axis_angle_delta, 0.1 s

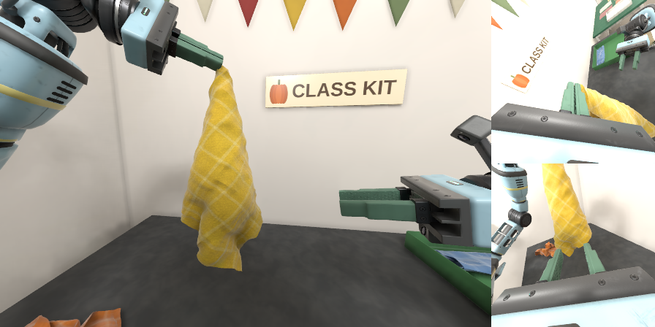R 517 -104 281, 34 93 -17, 94 -34 0, 40. L 564 114 509, 48 -84 -26, -56 -7 -82, 1. Base. Head 9 9. Camera 263 14 374, 98 15 -15, 15 -99 0

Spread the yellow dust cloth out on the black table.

right position: 0.0 0.0 0.0
left position: 0.0 0.1 0.0; rotation: 0.36 -0.77 -0.52 7.1; gripper: 0.0
base: 0.0 0.0 0.0
